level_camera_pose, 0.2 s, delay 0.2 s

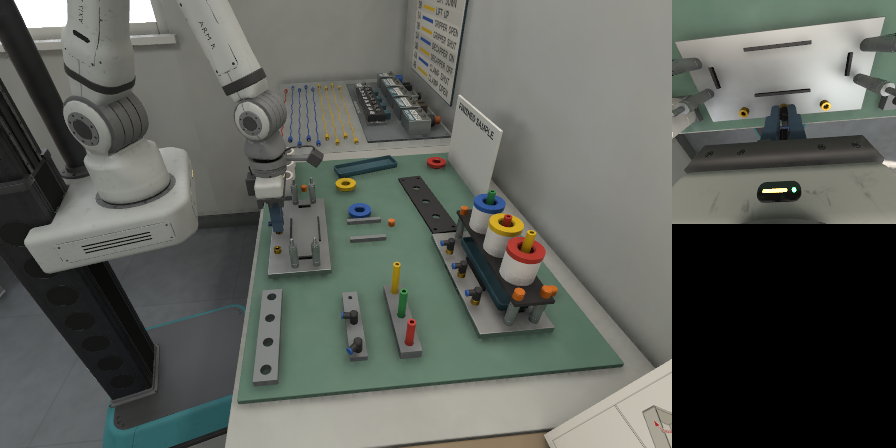R -133 433 594, 0 100 0, 7 0 -100, 11. Base. Camera 1302, -2 59 80, 100 3 0
R467608399500600500507500400011 B500500500

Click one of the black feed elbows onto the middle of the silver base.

R467608399500600500507500400026
